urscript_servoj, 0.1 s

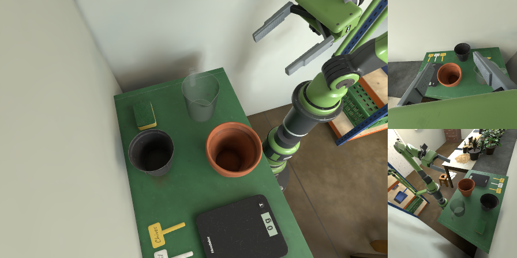R joints -31 -39 129 32 43 119, 186 222 380, 48 76 -43, 85 -53 1, 91. Camera 161 586 715, 23 -38 -90, -88 -47 -3
servoj([-0.5373, -0.6783, 2.2471, 0.5590, 0.7424, 2.0783])
rq_move(32)

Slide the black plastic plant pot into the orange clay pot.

servoj([-0.5982, -0.5051, 2.2182, 0.5933, 0.6085, 2.1166])
rq_move(46)
